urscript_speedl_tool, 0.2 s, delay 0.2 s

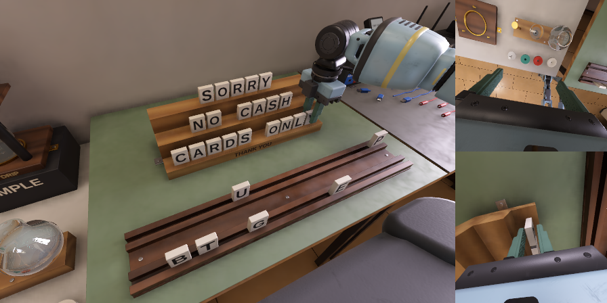R 243 370 504, -1 100 0, 40 0 -92, 24. L -462 171 20, 0 100 0, 91 0 41, 110. Base. Head -24 46. Camera 1288, 0 72 69, 100 0 0

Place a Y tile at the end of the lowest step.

speedl(in_tool([-0.001, 0.000, -0.145, 0.00, 0.00, 0.00]), a=5) # right
rq_move(199) # right
speedl(in_tool([0.000, 0.000, 0.000, 0.00, 0.00, 0.00]), a=5) # left
rq_move(0) # left
set_base([0.000, 0.000, 0.00])
set_head([0.00, 0.00])
